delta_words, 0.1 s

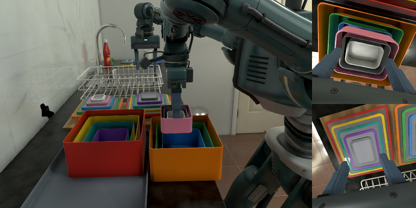R -45 199 1026, -1 100 0, -100 -1 -2, 58. L 47 251 671, 0 100 0, 2 0 100, 83. Base. Camera 415, -1 33 94, 100 3 0

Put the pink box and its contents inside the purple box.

R right 0 L left 39 up 17 away 6 tipaway 0 open 3 B500500500
